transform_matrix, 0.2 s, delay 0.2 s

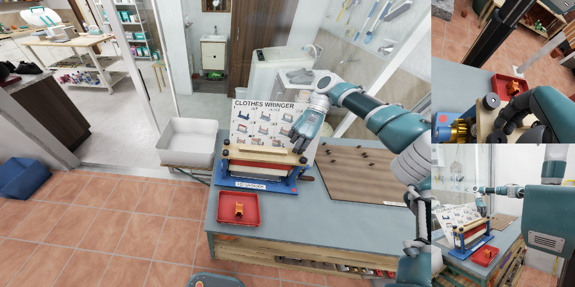R 563 -252 201, 1 2 -100, -86 50 0, 29, tips 15 25 124, 23 69 126, 6 69 126, -10 41 66, -21 39 60. Base. Camera 135 7 624, 69 10 -72, 14 -99 0
matrix: -0.503 -0.864 0.011 0.563 -0.864 0.503 0.022 -0.252 -0.025 0.002 -1.000 0.201; gripper: 0.029; thumb: 0.015 0.025 0.124; index: 0.023 0.069 0.126; middle: 0.006 0.069 0.126; ring: -0.010 0.041 0.066; little: -0.021 0.039 0.060
base: 0.000 0.000 0.000

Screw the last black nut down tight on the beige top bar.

matrix: 0.050 -0.999 0.006 0.563 -0.999 -0.050 0.008 -0.252 -0.007 -0.006 -1.000 0.201; gripper: 0.030; thumb: 0.014 0.025 0.124
